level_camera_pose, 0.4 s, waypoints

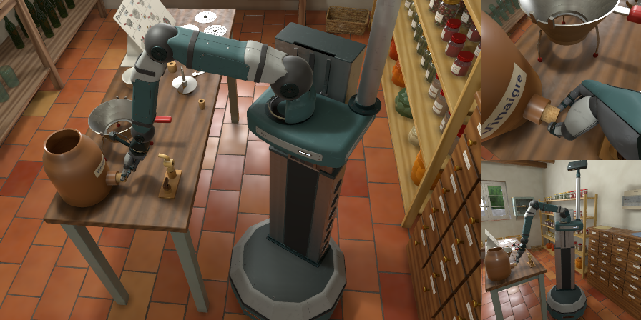R -472 1119 917, -49 70 -53, 3 62 79, 16, tips 15 26 124, 15 68 125, 7 45 62. Base. Camera 1186, -4 75 66, 100 5 0
R382780479451570447503562579016t500500500i500500500m500500500 B500500500

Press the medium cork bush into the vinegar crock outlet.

R379780479451570447503562579000t501513497i502487497
